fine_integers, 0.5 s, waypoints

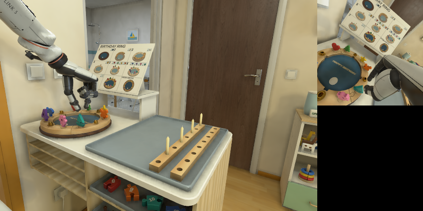R 526 261 134, 8 1 -100, 100 -5 8, 4, tips 21 48 176, 22 85 178, 9 61 103, -14 57 92, -30 55 84. Base. Camera 53 -385 326, 84 49 -24, 51 -86 4
52642,26055,13360,22433,21287,915,393,2111,4777,17611,2205,8527,17820,933,6075,10255,-1373,5713,9232,-3019,5518,8446,0,0,0

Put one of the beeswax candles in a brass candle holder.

65067,12114,15302,23603,20857,1887,431,2126,4814,17612,2179,8428,17816,913,6198,10589,-1377,5725,9347,-2963,5542,8401,9,9,4
